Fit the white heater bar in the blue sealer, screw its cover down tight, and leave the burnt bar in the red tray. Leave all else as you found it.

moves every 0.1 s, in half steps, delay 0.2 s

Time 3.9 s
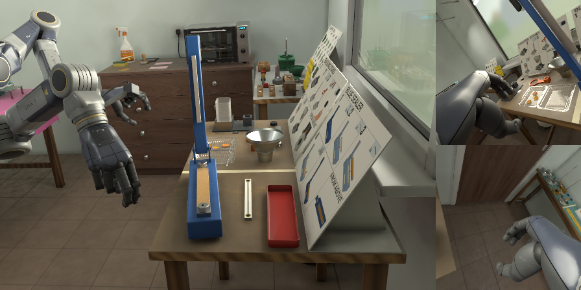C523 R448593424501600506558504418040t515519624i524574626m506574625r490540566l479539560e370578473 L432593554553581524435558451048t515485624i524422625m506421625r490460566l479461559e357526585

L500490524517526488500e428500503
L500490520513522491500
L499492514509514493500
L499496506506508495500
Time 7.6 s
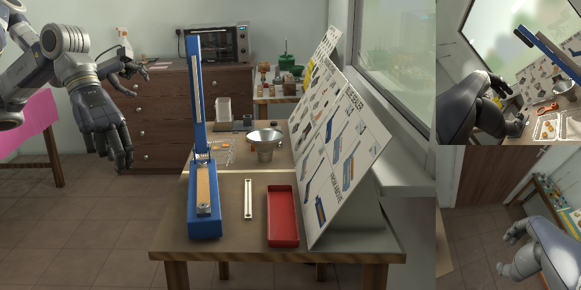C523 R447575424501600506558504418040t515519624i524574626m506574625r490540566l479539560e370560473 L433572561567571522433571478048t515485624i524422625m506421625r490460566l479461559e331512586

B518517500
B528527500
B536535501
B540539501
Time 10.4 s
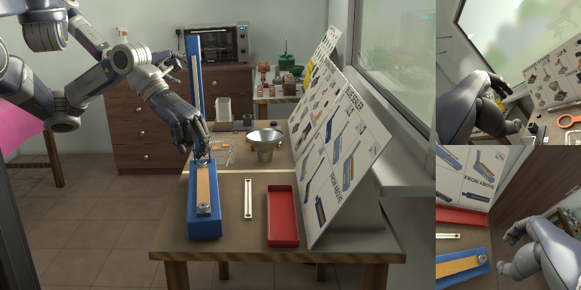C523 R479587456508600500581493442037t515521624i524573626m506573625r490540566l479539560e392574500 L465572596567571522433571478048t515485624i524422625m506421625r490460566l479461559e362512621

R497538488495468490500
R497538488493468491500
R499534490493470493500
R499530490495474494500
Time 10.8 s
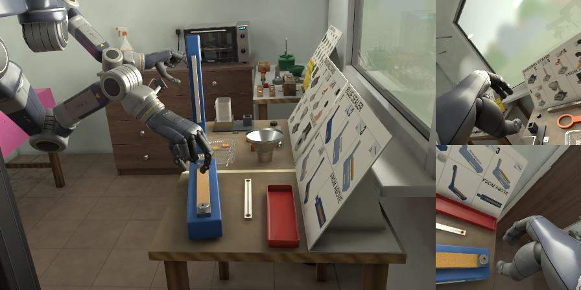C523 R480596454514599498593486465037t515521624i524573626m506573625r490540566l479539560e385584491 L465572596567571522433571478048t515485624i524422625m506421625r490460566l479461559e362512621

R497524492497480494500
R497516494500486496500
R498506498500494498500
R498502498
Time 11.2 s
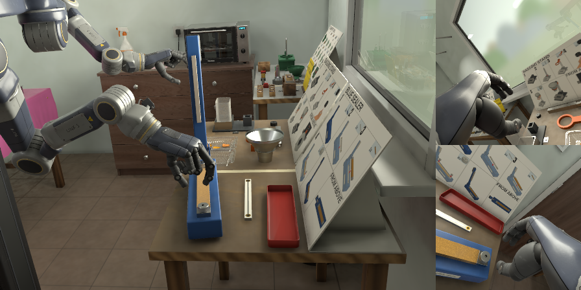C523 R480603452520598497597480485037t515521624i524573626m506573625r490540566l479539560e380592480 L465572596567571522433571478048t515485624i524422625m506421625r490460566l479461559e362512621

hold
hold
hold
Re501506488
Re499516466
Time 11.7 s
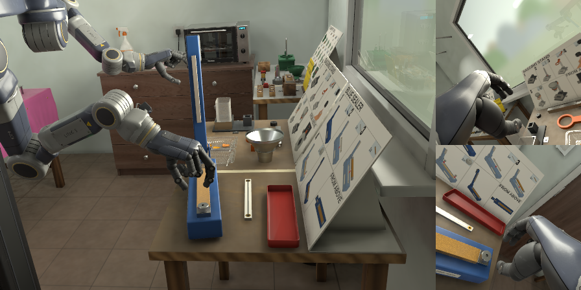C523 R480604452521598497597479488037t515521624i524573626m506573625r490540566l479539560e379593478 L465572596567571522433571478048t515485624i524422625m506421625r490460566l479461559e362512621

Re498518458
hold
hold
hold
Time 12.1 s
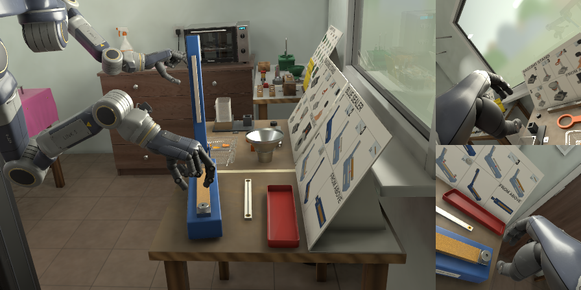C523 R480604452521598497597479488037t515521624i524573626m506573625r490540566l479539560e378596472 L465572596567571522433571478048t515485624i524422625m506421625r490460566l479461559e362512621

R498500500502506500500
R500500500502514502500
R502504500502522504500
R502506502504530504500
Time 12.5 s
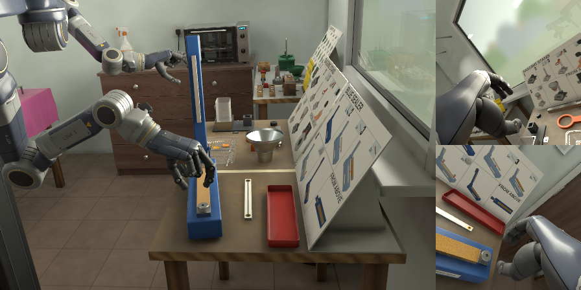C523 R480604452521598498597479486037t515521624i524573626m506573625r490540566l479539560e378596472 L465572596567571522433571478048t515485624i524422625m506421625r490460566l479461559e362512621

R502506504505534506500
R502504504505534506500
R504504502504534504500
R504504500503536506500
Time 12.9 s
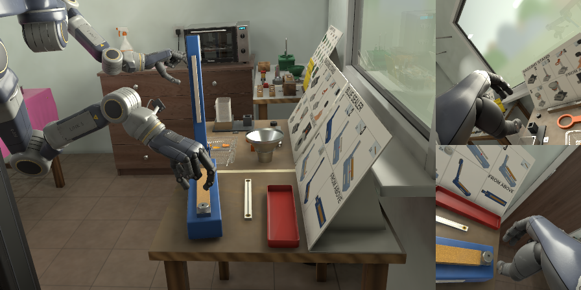C523 R480605452516599497592483465037t515521624i524573626m506573625r490540566l479539560e380591482 L465572596567571522433571478048t515485624i524422625m506421625r490460566l479461559e362512621

R502504502503536506500
R502506502504534504500
R502506502505534506500
R504506502505536506500
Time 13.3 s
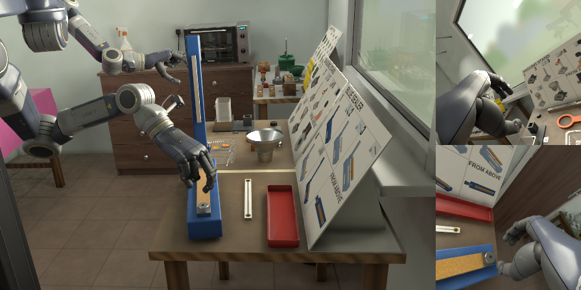C523 R481606453511599496579488440037t515521624i524573626m506573625r490540566l479539560e384584491 L465572596567571522433571478048t515485624i524422625m506421625r490460566l479461559e362512621

R504506502505536506500
R504504502504534504500
R502504502504534504500
R502506502505534506500
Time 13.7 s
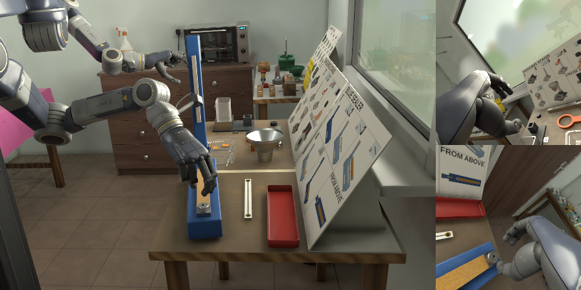C523 R482608454506600497561494421037t515521624i524573626m506573625r490540566l479539560e390579497 L465572596567571522433571478048t515485624i524422625m506421625r490460566l479461559e362512621

R502506502505534506500e536472515
R502504502504530504500
R502502500502522504500
R500502498500514502500
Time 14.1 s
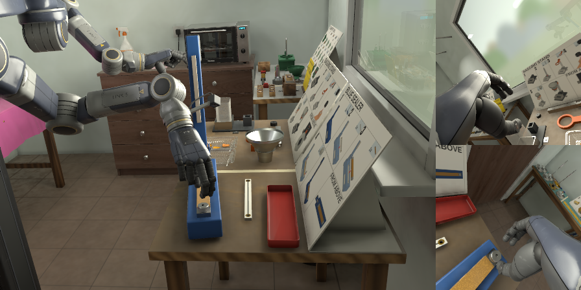C523 R483609455502600499541498409037t515521624i524573626m506573625r490540566l479539560e397573500 L465572596567571522433571478048t515485624i524422625m506421625r490460566l479461559e362512621

R498500498
R498498500502502500500
hold
hold
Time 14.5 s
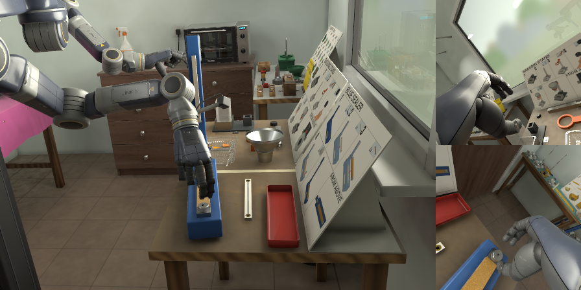C523 R484610455500600499526499404037t515521624i524573626m506573625r490540566l479539560e400571500 L465572596567571522433571478048t515485624i524422625m506421625r490460566l479461559e362512621

R498502498
R498506496
R498508496
R498510496
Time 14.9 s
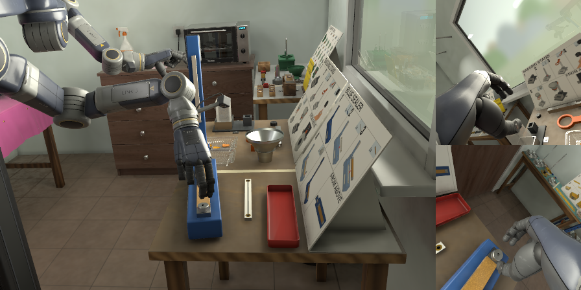C523 R484610456500600500526500403037t515521624i524573626m506573625r490540566l479539560e401571500 L465572596567571522433571478048t515485624i524422625m506421625r490460566l479461559e362512621

R497510494
R497510494
R498510496
R498510498
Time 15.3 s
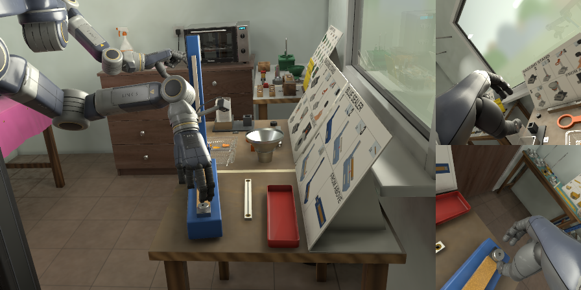C523 R484612455500600500526500403037t515521624i524573626m506573625r490540566l479539560e400572500 L465572596567571522433571478048t515485624i524422625m506421625r490460566l479461559e362512621

R498510498
R498510498
R498512498
R498512498
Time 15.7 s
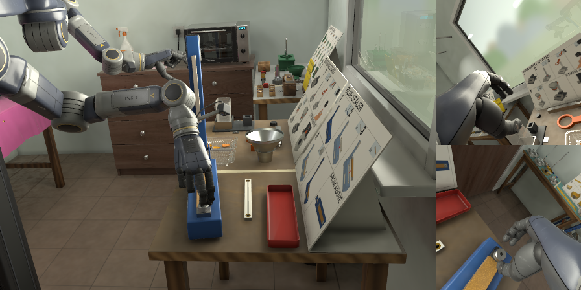C523 R484614455500600500526500403037t515521624i524573626m506573625r490540566l479539560e400573499 L465572596567571522433571478048t515485624i524422625m506421625r490460566l479461559e362512621

R498510496
R498510496
R498510498
R500510498
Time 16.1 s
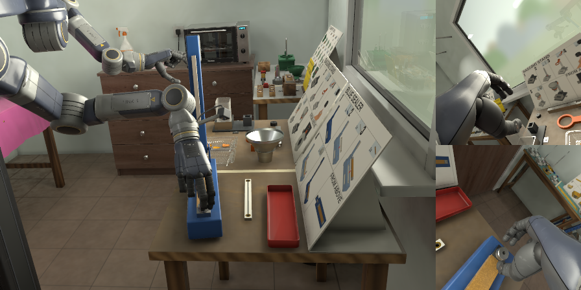C523 R483617455500600500526500403037t515521624i524573626m506573625r490540566l479539560e399574498 L465572596567571522433571478048t515485624i524422625m506421625r490460566l479461559e362512621

R500510498e502496502
R498510498
R498510500
R498510498
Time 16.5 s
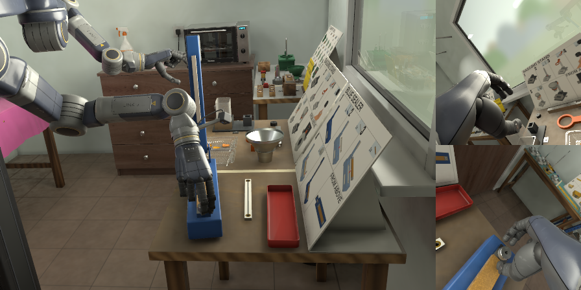C523 R484619455500600500526500403037t515521624i524573626m506573625r490540566l479539560e399574498 L465572596567571522433571478048t515485624i524422625m506421625r490460566l479461559e362512621

R498498496
R498498496t501499500
Rt500499500
hold
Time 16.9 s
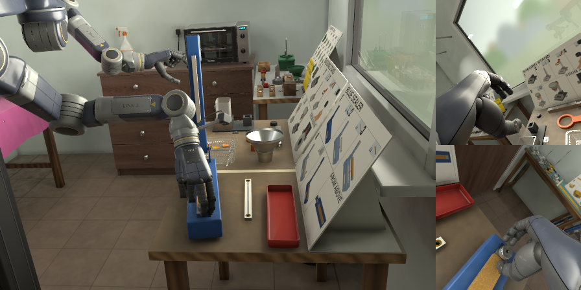C523 R483620455501600501526500403037t515522624i524573626m506573625r490540566l479539560e399574498 L464572596567571522433571478048t515485624i524422625m506421625r490460566l479461559e362512621

hold
hold
R498498498t500505500i500494500m500495500
R500496498
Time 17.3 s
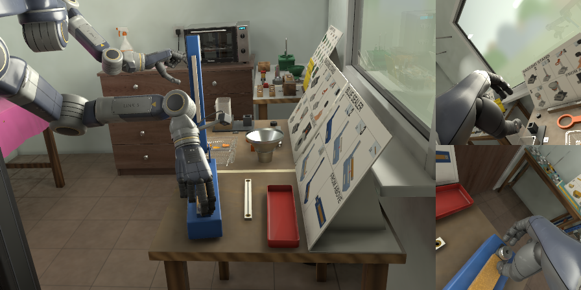C523 R484620455500600500526500403037t515521624i524573626m506573625r490540566l479539560e399574498 L465572596567571522433571478048t515485624i524422625m506421625r490460566l479461559e362512621

Ri500494500m500495500
Rt500504500i500494500m500495500
Rt500504500i500494500m500495500
Rt500504500i500494500m500495500
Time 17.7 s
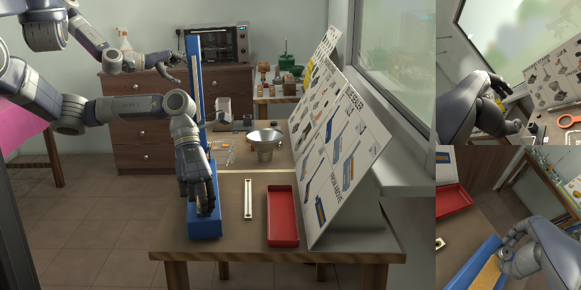C523 R484620455500600500526500403029t515525624i524568626m506569625r490540566l479539560e399574498 L465572596567571522433571478048t515485624i524422625m506421625r490460566l479461559e362512621

Rt500504500i500494500m500495500
Rt500501500i500498500m500499500
Rt501507498i499496498m500497498r500500499l500500499
Rt501515496i499494497m500494497r500500497l501500497
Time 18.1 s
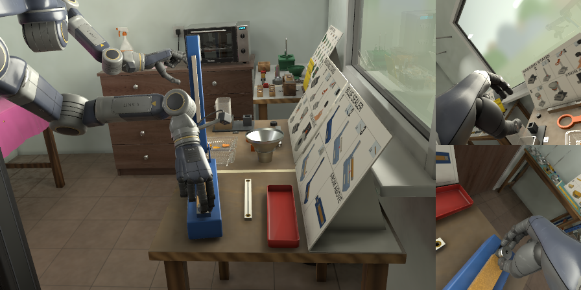C523 R484619455500600500526500403020t515528625i524561626m506564626r490540566l479539560e399574498 L465572596567571522433571478048t515485624i524422625m506421625r490460566l479461559e362512621

Rt502520494i498491497m500491496
Rt502518494r500500497
R498500498500476500500t502518494i498490497m500490496r500500497l501500497
R498500498500430502500r500500497
R496500498502402500500r500500497
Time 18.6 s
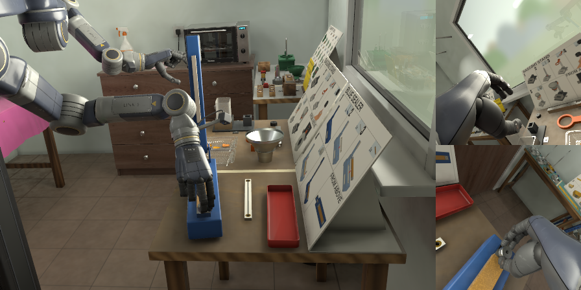C523 R484620455500600500526500403018t515530624i523561626m506564625r490540564l479539557e399574498 L465572596567571522433571478048t515485624i524422625m506421625r490460566l479461559e362512621

R498500498500396498500t501518495m500491497r500500497l500500498
R498500498500396500500
R498498498500394500500t500518495r500501497l500500498
R500500498500392500500
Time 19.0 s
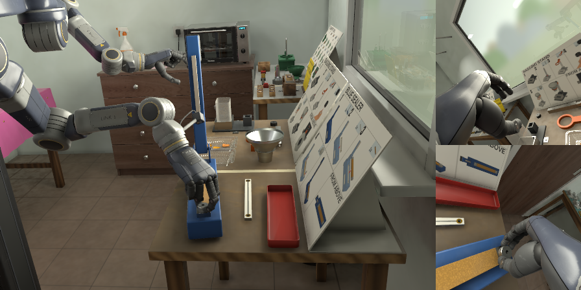C523 R483620455500600500579500439017t516530624i524561626m506563625r490540560l479539554e389583492 L464572596567571522433571478048t515485624i524422625m506421625r490460566l479461559e362512621

R498500498502392500500e540532434
R498500496502392500500t500519494i499491497r499501499l500501499
R498500498502392500500e581496464
R498500498502392500500
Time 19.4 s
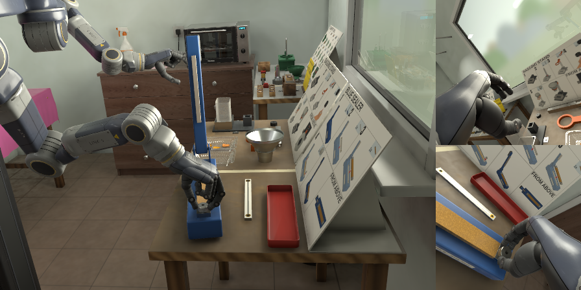C523 R483619455499600500599501516018t516529625i523560625m506563625r491540557l479540553e392593477 L465572596567571522433571478048t515485624i524422625m506421625r490460566l479461559e362512621

R500500498504390500500r500501499l500501499
R500500496504402500500e587472466
R500500496502426500500
R500500496500442500500t499519494i498492497m499493497r500502499
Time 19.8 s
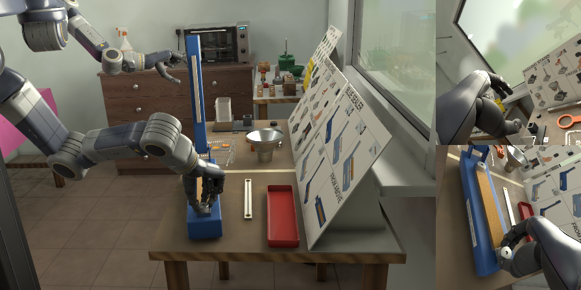C523 R483620455500600499563501578018t516528625i524560625m506562625r490541557l478541552e410591468 L465572596567571522433571478048t515485624i524422625m506421625r490460566l479461559e362512621

R500498498500448500500
R502500498500454502500e527494463
R502500498500474502500
hold
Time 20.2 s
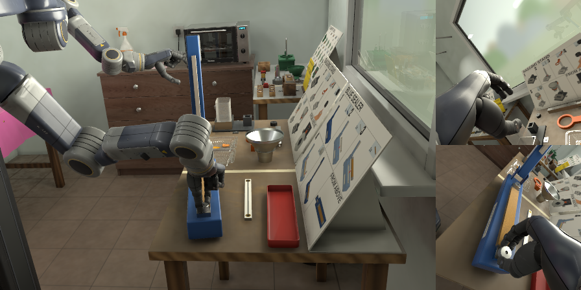C523 R483619455501600500512500599017t517529625i524560625m506562625r490543556l478541551e421587463 L465572596567571522433571478048t515485624i524422625m506421625r490460566l479461559e362512621

Rt497519494
hold
R498500498500500500500
hold
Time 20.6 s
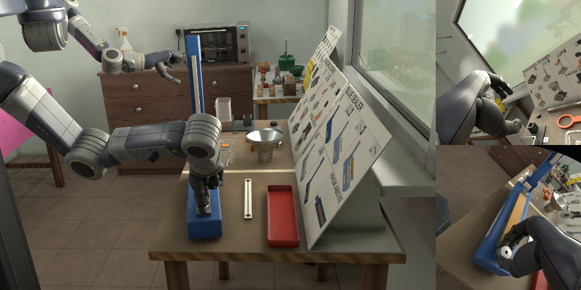C523 R483619455500600500496500600017t517529624i524561625m506562625r490543556l478541551e422587459 L465572595567571522433571478048t515485624i524422625m506421625r490460566l479461559e362512621

R500500500
hold
R500500500500508500500t498514496i499493498m500495498
R502500500500548500500t499505499i500498500m500498500
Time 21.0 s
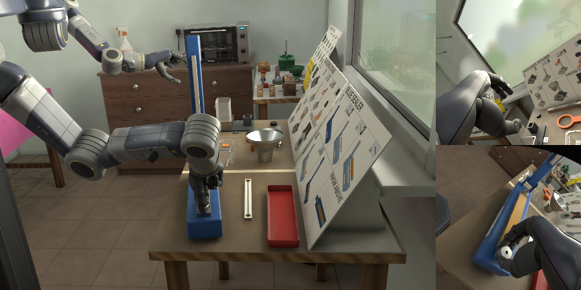C523 R483619455501600500495500600017t516529624i524560625m506562625r490543556l478541551e422587459 L465572595567571522433571478048t515485624i524422625m506421625r490460566l479461559e362512621

R502500500500588502500t500499500i500501500m500501500
R500500500500606502500t500498500i500502500m500502500e423530535
R500500500500610500500t501498500i499504500m500504500
R498500498500610500500t501498500i500504500m500504500
